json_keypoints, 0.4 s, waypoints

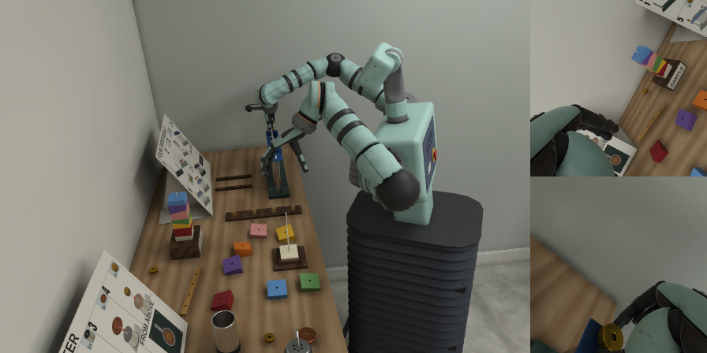R 585 -196 1052, 0 -1 -100, 29 -96 1, 15, tips 13 21 104, 12 60 105, 6 38 53. L 247 421 1222, -9 19 -98, -93 -37 1, 81, tips 13 10 103, 18 -89 104, 3 -90 105. Base. Camera -175 1335 1748, 41 -78 -47, -90 -42 -9
{"right": {"points": [585.2, -195.5, 1172.2, 579.8, -179.5, 1052.2, 590.0, -213.0, 1052.3], "thumb": [13.2, 21.1, 104.2], "index": [12.0, 59.8, 105.2], "middle": [5.5, 37.8, 52.9]}, "left": {"points": [257.6, 397.9, 1339.2, 200.4, 402.8, 1222.5, 294.0, 439.7, 1221.5], "thumb": [12.7, 10.3, 103.3], "index": [17.8, -89.0, 104.3], "middle": [3.4, -89.5, 105.2]}, "base": [0.0, 0.0, 0.000]}

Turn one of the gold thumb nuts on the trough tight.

{"right": {"points": [585.8, -196.8, 1171.7, 567.9, -185.8, 1051.8, 602.3, -207.7, 1051.6], "thumb": [13.2, 16.4, 104.2], "index": [13.2, 62.2, 105.2], "middle": [5.5, 36.6, 60.5]}, "left": {"points": [257.8, 397.2, 1339.3, 200.5, 402.2, 1222.6, 294.1, 439.1, 1221.6]}}
